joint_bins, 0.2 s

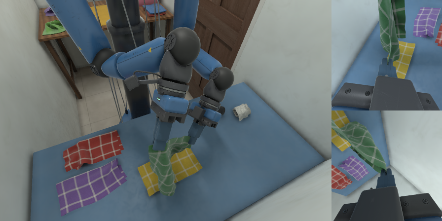R joints -38 18 108 -42 -108 -69, 530 -46 1087, 51 -40 -76, 84 7 53, 2. L joints -1 -8 110 37 -71 -77, 487 82 947, 46 -58 -67, -89 -36 -30, 2. Torso joints 770. Base. Camera 694 -95 1444, -57 22 -79, 33 94 2

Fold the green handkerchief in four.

134 121 141 141 131 122 1 124 128 144 105 116 135 0 128 128 128 128
